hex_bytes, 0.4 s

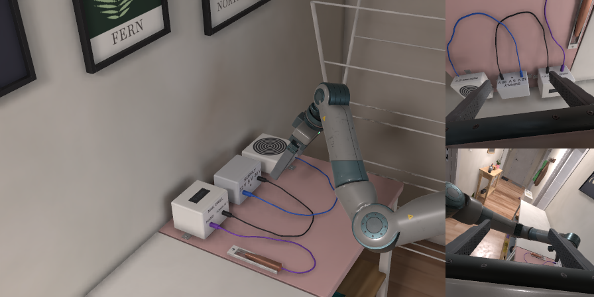R 575 590 1285, -60 29 -74, -79 -31 52, 128. L 122 899 1375, -40 88 26, -55 0 -83, 128. Camera 1890, -3 52 85, 100 6 0

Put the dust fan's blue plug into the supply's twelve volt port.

8007FF80080080080000080880A7F7800800800004
